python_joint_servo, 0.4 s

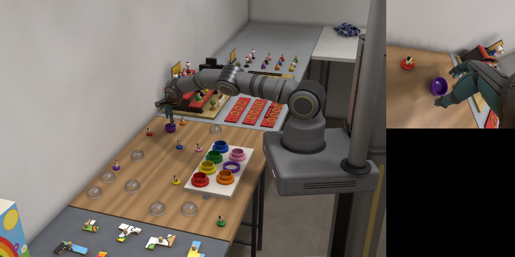R joints 27 79 -34 44 9 34 45, 507 -459 58, -1 0 -100, 20 -98 0, 66, tips 13 0 105, 18 79 105, 3 79 105. Torso joints 552. Base. Camera 455 1305 936, -2 -89 -46, -100 4 -3
arm.servo_j([0.479, 1.381, -0.592, 0.766, 0.155, 0.597, 0.779])
arm.gripper.move(0.066)
arm.move_thumb(0.013, 0.000, 0.105)
arm.move_index(0.018, 0.079, 0.105)
arm.move_middle(0.003, 0.079, 0.105)
torso.move(0.552)
base.move(0.000, 0.000, 0.000)

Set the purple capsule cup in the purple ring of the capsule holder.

arm.servo_j([0.505, 1.415, -0.583, 0.704, 0.158, 0.605, 0.771])
